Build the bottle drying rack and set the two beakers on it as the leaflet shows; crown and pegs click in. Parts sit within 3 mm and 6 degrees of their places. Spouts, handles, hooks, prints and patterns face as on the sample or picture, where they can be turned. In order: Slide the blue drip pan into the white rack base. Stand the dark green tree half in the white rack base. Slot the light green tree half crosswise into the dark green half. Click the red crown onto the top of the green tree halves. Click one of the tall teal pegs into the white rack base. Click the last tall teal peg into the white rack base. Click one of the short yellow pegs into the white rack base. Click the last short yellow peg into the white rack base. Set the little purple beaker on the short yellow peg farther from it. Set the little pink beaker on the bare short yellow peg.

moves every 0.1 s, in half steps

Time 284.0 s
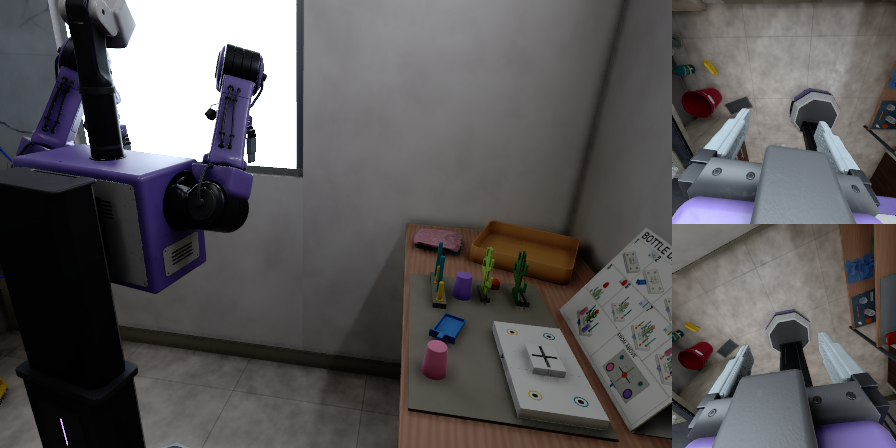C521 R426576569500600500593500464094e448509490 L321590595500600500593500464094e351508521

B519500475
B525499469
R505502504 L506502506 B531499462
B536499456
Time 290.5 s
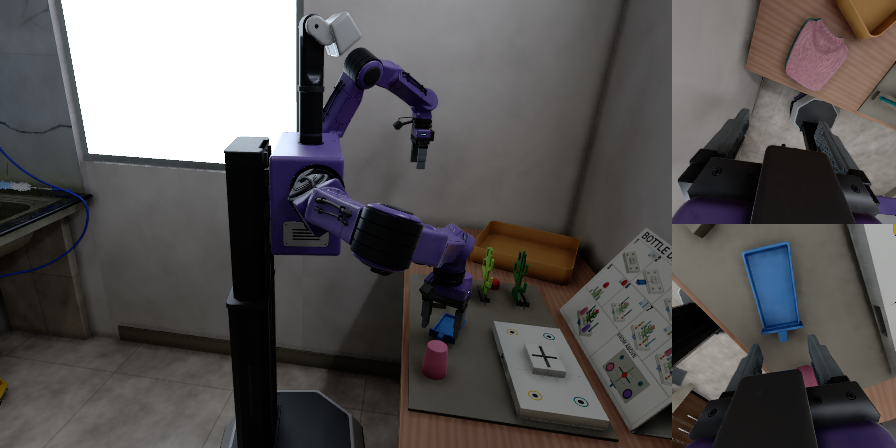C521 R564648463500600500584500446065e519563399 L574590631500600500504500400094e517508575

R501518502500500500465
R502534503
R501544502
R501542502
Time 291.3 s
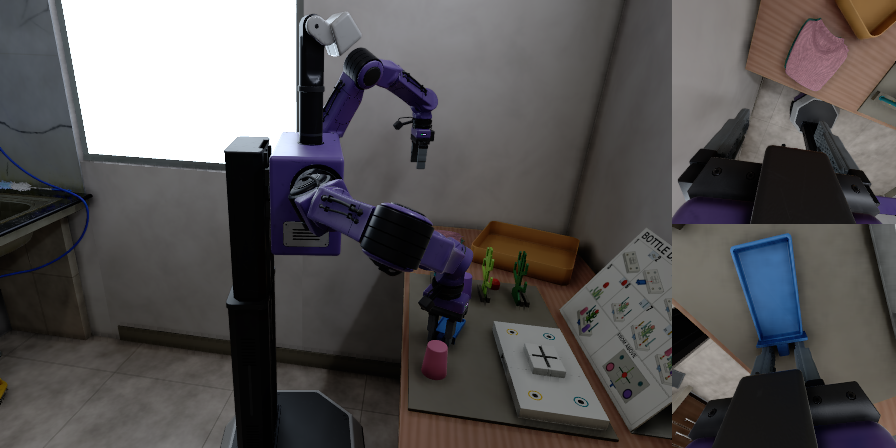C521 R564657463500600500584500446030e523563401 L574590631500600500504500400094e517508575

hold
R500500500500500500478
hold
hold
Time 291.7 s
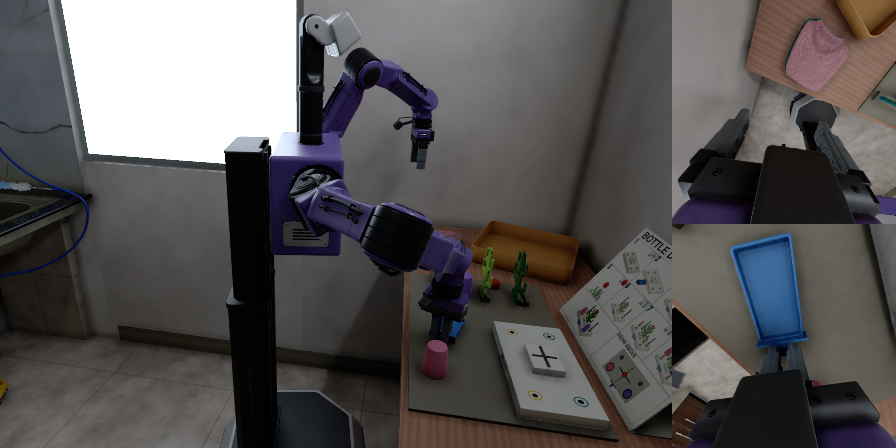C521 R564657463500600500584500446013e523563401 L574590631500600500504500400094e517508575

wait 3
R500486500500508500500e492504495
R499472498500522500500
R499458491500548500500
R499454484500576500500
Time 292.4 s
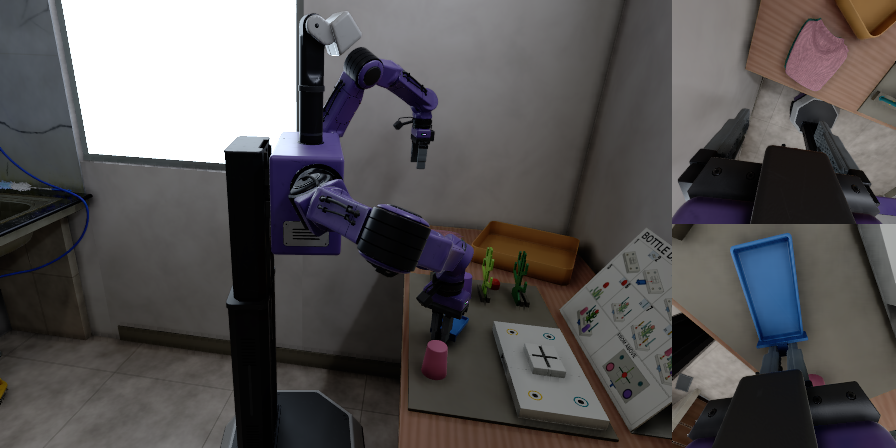C521 R564653463500600500578500438013e521564400 L574590631500600500504500400094e517508575

R498458475500594500500
R499470465500604500500
R498484456500608500500e448524479
R498500453500608500500
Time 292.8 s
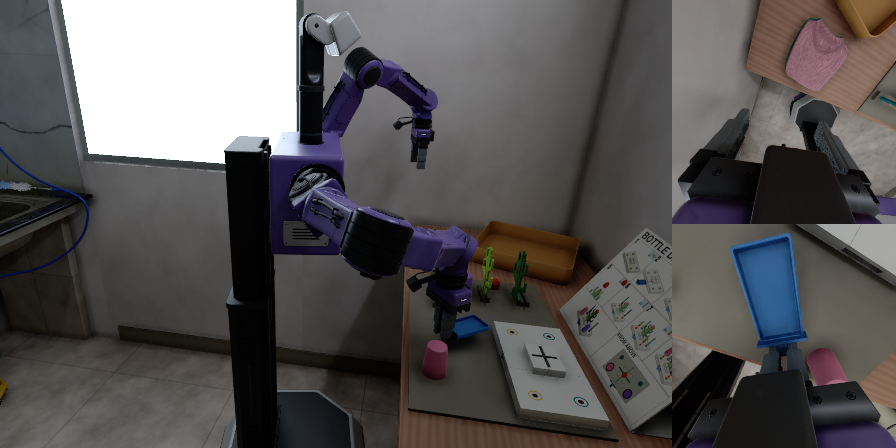C521 R564648458500600500536500407013e514564397 L574590631500600500504500400094e517508575

R498520456500606500500
R499534465500600500500
R499538477500576500500
R498536487500550500500
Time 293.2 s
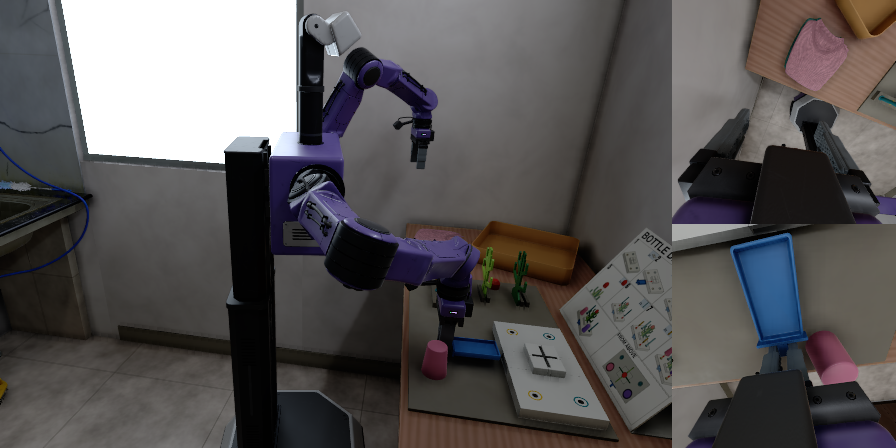C521 R564652452500600500482500402013e509568395 L574590631500600500504500400094e517508575

hold
R499514498
hold
hold
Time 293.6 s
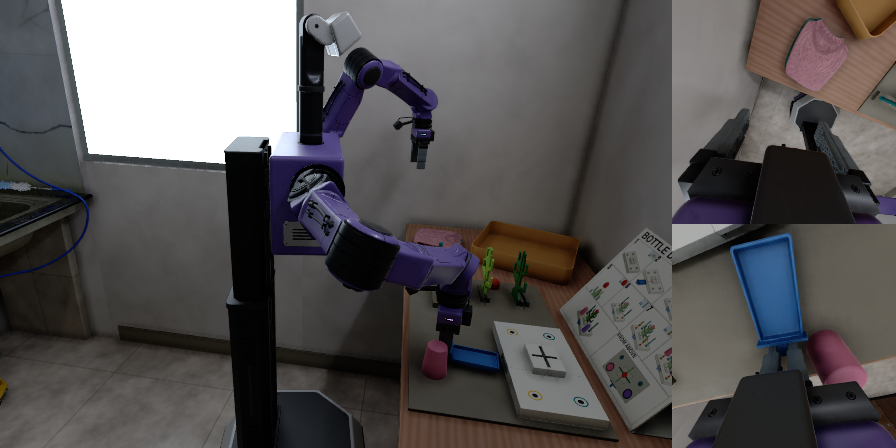C521 R564655451500600500472500404013e510568395 L574590631500600500504500400094e517508575

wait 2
R503498501
R507498500
R512498500
R513500498
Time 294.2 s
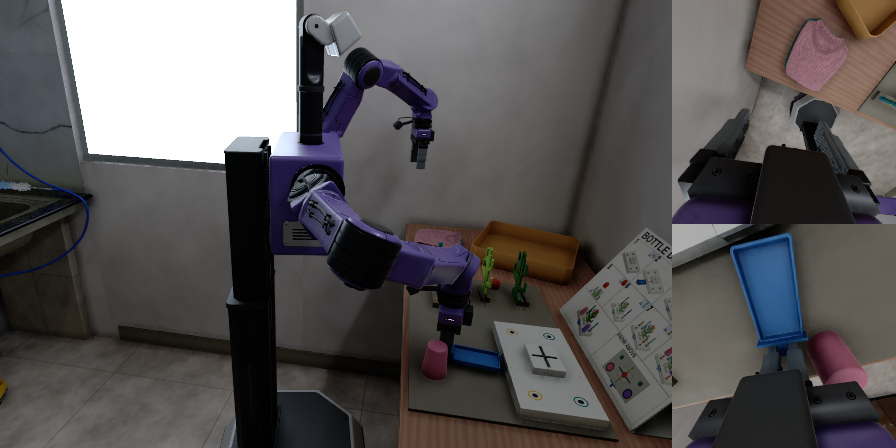C521 R565655451500600500472500404013e511568396 L574590631500600500504500400094e517508575

R513500498
R511502498
R506504498
R503506498
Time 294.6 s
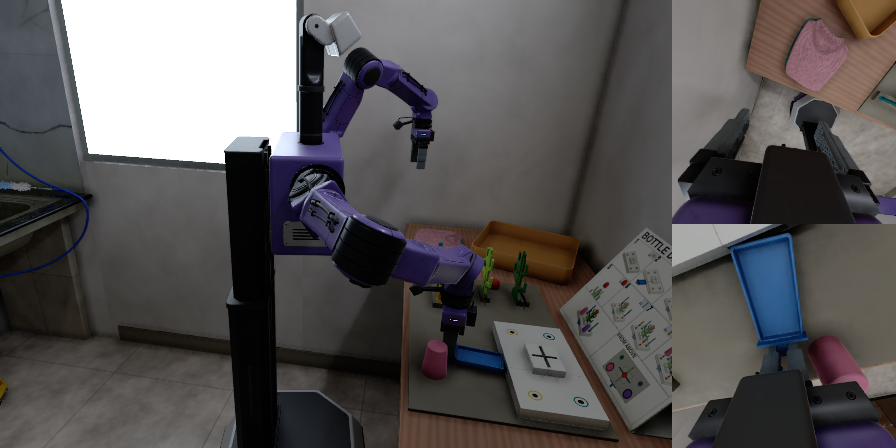C521 R566655451500600500472500404013e512567396 L574590631500600500504500400094e517508575

R504508499
R506506501
R508502505
R508498502500496500500
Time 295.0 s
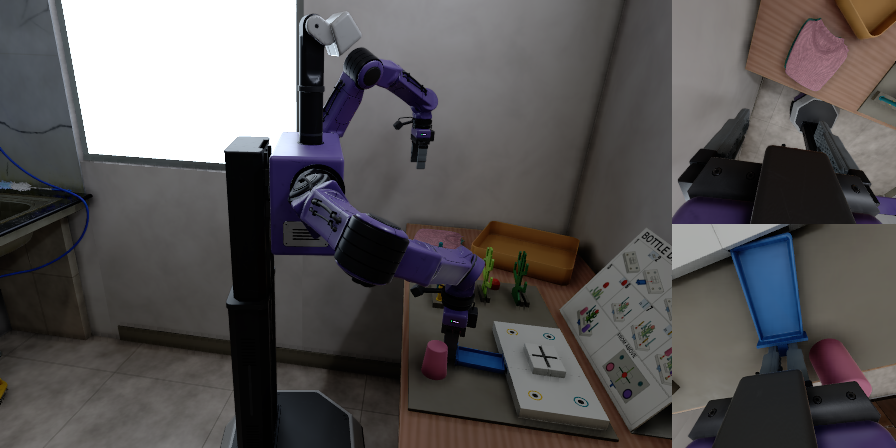C521 R567656451500600500472500404013e513566397 L574590631500600500504500400094e517508575

R508496497500494500500
R507496493500490500500
R507496488500488500500
hold
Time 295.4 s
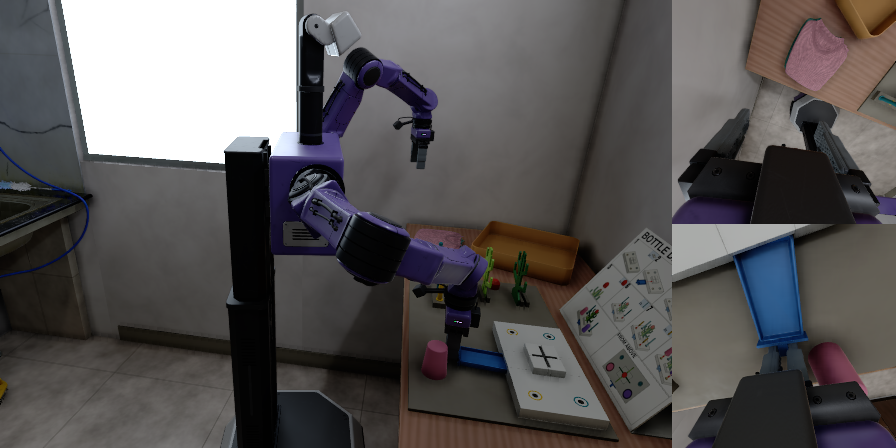C521 R568656450500600500476500403013e514566397 L574590631500600500504500400094e517508575

hold
hold
hold
R506500494500494500500
R511500488500490500500
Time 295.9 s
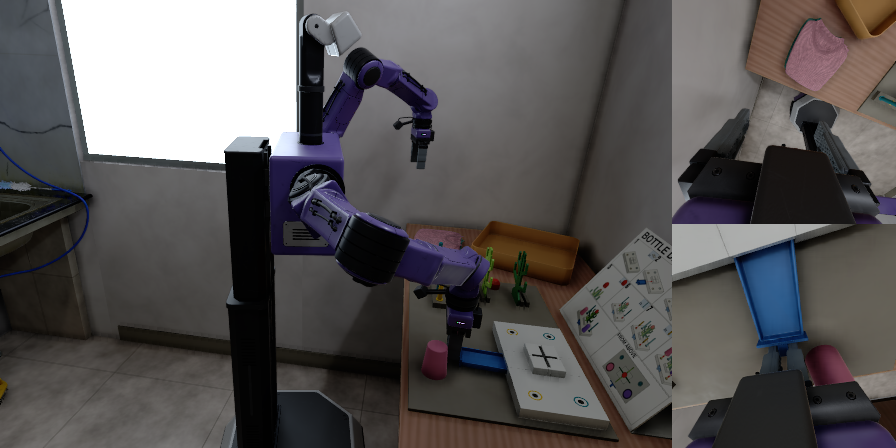C521 R569656449500600500478500402013e513566397 L574590631500600500504500400094e517508575

R521500484500488500500
R528498484
R539498486499494498500
R550500489
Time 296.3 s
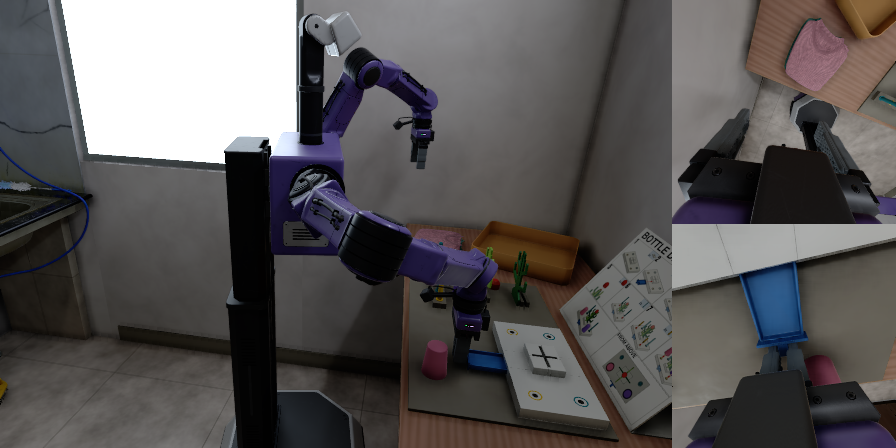C521 R573655447499600500484500401013e515565397 L574590631500600500504500400094e517508575

R560500489
R567500489e545488521
R567498489e543488522
R560498489e541492523
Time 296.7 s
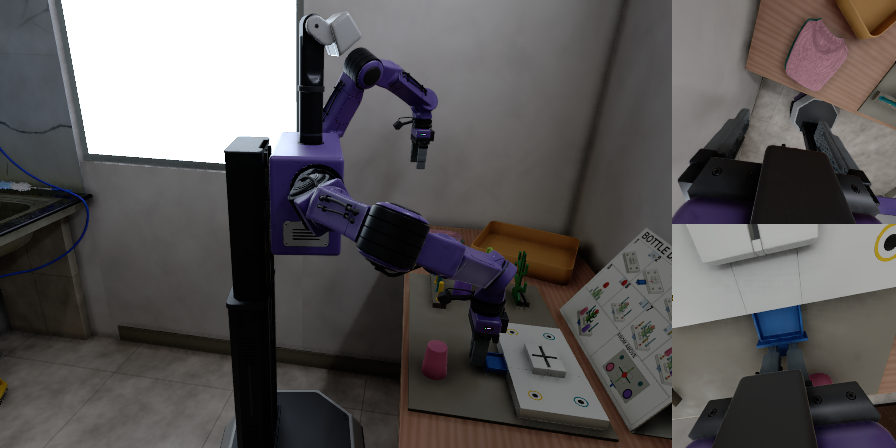C521 R582656445500600500484500401013e522563401 L574590631500600500504500400094e517508575

R549498492e535494520
R542498494
R530500495
R519500497
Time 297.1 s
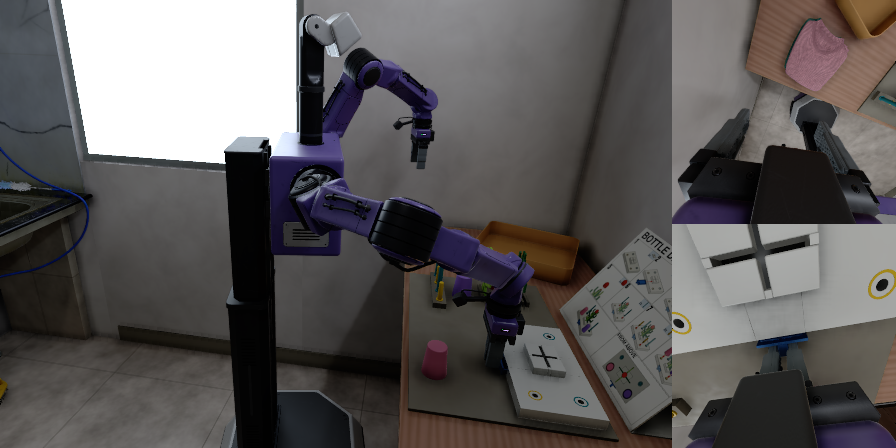C521 R590656444500600500484500401013e527562404 L574590631500600500504500400094e517508575

hold
hold
hold
hold
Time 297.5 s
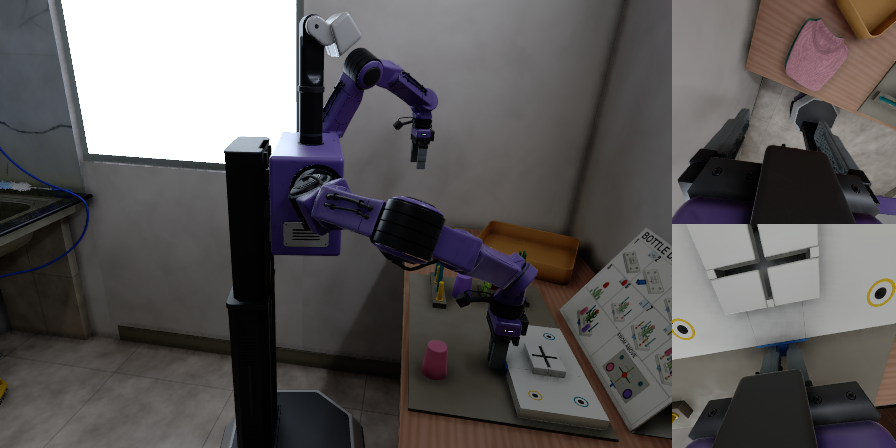C521 R591656444500600500484500401013e528562404 L574590631500600500504500400094e517508575

R500498500500500500515
hold
hold
hold
R500494500
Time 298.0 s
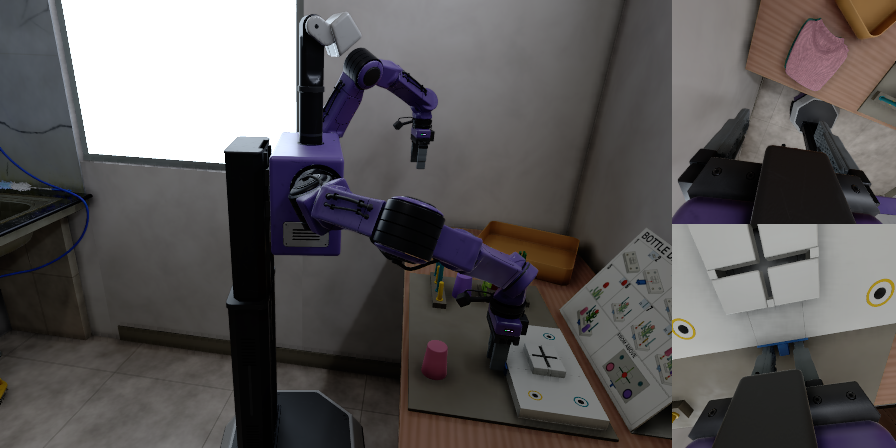C521 R591655444500600500484500401028e528561404 L574590631500600500504500400094e517508575

R500482500
R500456500
R501424502
R504390509500500500503
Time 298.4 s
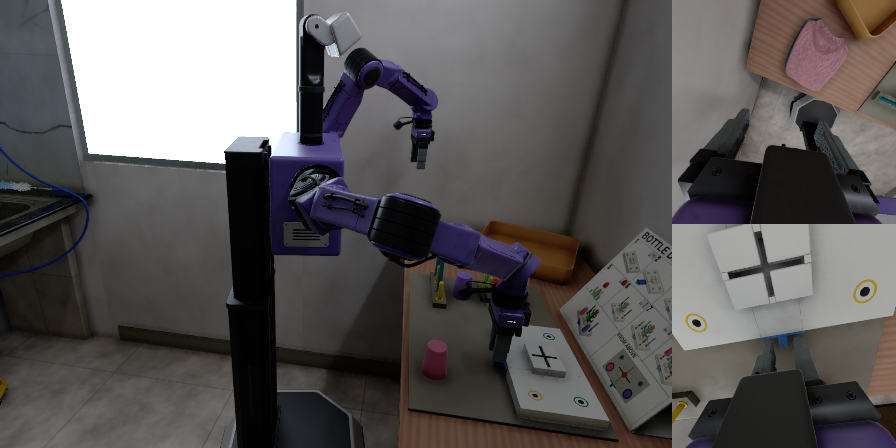C521 R591648444500600500484500401030e526560403 L574590631500600500504500400094e517508575

R510360520e483462499
R519346536e498452511
R529348555e515442526
R540364576501500502505
